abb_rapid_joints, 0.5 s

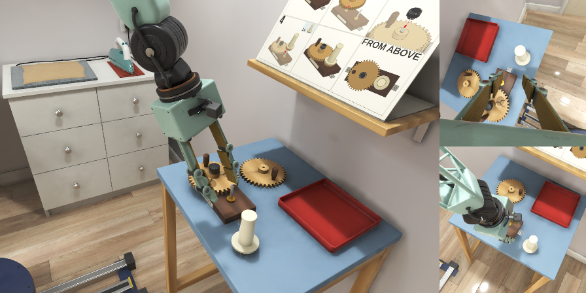R joints 33 47 109 8 2 36, 760 -475 138, 32 -21 -92, -93 -25 -27, 59. Torso joints 224. Camera 448 -948 594, 46 71 -53, 86 -50 6
MoveAbsJ [33.1,47.2,108.6,8.0,1.6,36.3], vmax, fine, tool0;
g_MoveTo 59.4;
Set_torso [224.0];

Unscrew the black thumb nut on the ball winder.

MoveAbsJ [29.8,48.1,103.1,-1.3,13.7,77.3], vmax, fine, tool0;
g_MoveTo 54.4;
